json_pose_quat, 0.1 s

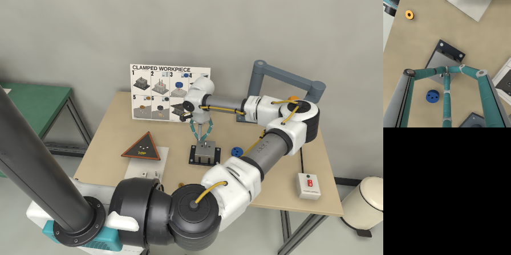R 537 -173 130, 0 0 -100, 100 0 0, 5, tips 0 -9 200, 8 4 200, -8 4 200. Base. Camera -166 -232 1016, 65 9 -75, 13 -99 -1
{"arm": {"position": [0.537, -0.173, 0.130], "rotation": [0.001, -0.708, -0.706, 0.000], "gripper": 0.005, "thumb": [0.000, -0.009, 0.200], "index": [0.008, 0.004, 0.200], "middle": [-0.008, 0.004, 0.200]}, "base": [0.000, 0.000, 0.000]}

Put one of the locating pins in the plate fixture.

{"arm": {"position": [0.543, -0.182, 0.112], "rotation": [-0.001, -0.708, -0.706, 0.001], "gripper": 0.000, "thumb": [0.000, -0.006, 0.200], "index": [0.004, 0.002, 0.198], "middle": [-0.004, 0.002, 0.198]}}
